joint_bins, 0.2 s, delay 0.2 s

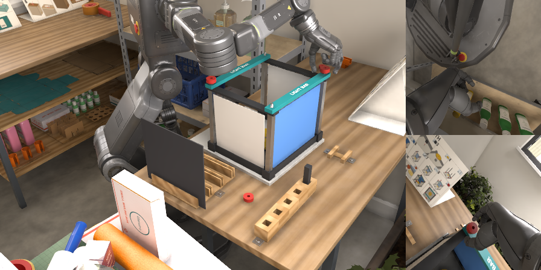R joints 87 95 -77 123 62 -80 64, 373 -476 1069, 1 1 -100, 82 -57 1, 28, tips 15 17 125, 15 77 125, 6 43 74, -10 40 66, -22 39 60. L joints -2 15 -70 30 -25 -22 3, 55 309 389, 14 72 -68, -8 69 72, 27, tips 15 -17 124, 15 -76 126, 7 -44 74, -10 -40 66, -21 -39 59. Torso joints 336. Base. Camera -322 -1467 1629, 24 79 -56, 95 -32 -5

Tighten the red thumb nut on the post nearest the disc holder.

126 108 131 124 119 83 183 55 128 128 128 128 128 128 128 128 128 128 128 128 128 128 128 128 128 128 128 128 128 128 72 128 128 128 128 128 128 128 128 128 128 128 128 128 128 128 128 128 128 128
